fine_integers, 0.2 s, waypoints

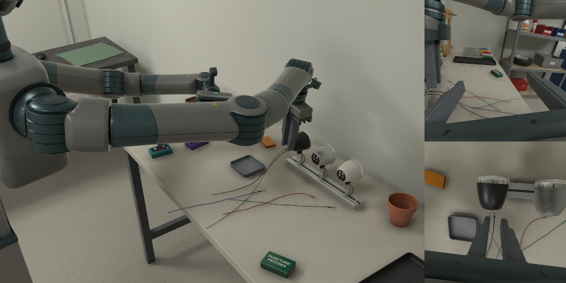R 771 -264 126, -1 14 -99, -19 -97 -13, 21. L 639 -127 200, -34 -93 -14, -91 29 30, 128. Camera -169 -1181 912, 50 71 -50, 79 -61 -7
77087,-26372,12583,-29923,2820,354,2115,63897,-12683,19956,12203,-12715,6688,12800

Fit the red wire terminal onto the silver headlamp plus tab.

74947,-32401,12782,-28667,9956,-168,2115,63901,-12672,19965,12212,-12720,6682,12800
